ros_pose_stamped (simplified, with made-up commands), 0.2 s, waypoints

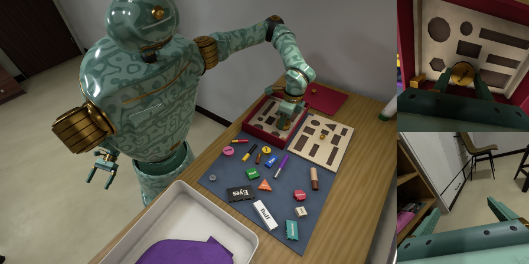R -132 -323 497, 36 -89 -28, -93 -36 -4, 110. L 463 338 776, 0 0 -100, -6 100 0, 52. Base. Camera 620 -271 1367, -50 45 -74, 74 67 -9
right_pose: {position: {x: -0.1319, y: -0.3234, z: 0.4969}, orientation: {x: 0.654, y: -0.462, z: 0.503, w: 0.325}}
right_gripper: {position: 0.1100}
left_pose: {position: {x: 0.4630, y: 0.3376, z: 0.7764}, orientation: {x: 0.029, y: -1.000, z: -0.001, w: 0.001}}
left_gripper: {position: 0.0516}
base: {forward: 0.0000, left: 0.0000, turn_left: 0.000}

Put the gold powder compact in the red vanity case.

left_pose: {position: {x: 0.4631, y: 0.3376, z: 0.7681}, orientation: {x: 0.031, y: -1.000, z: -0.001, w: 0.001}}
left_gripper: {position: 0.0457}
base: {forward: -0.0001, left: 0.0001, turn_left: 0.000}
